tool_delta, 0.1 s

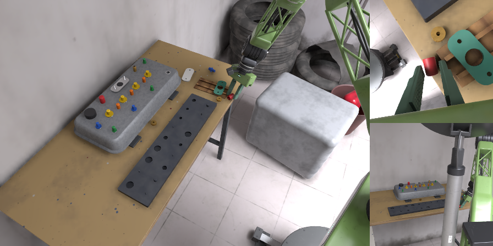R 215 925 912, -32 91 -28, -65 0 76, 29. Camera 933, 0 77 63, 100 0 0

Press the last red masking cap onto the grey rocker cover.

R500501501
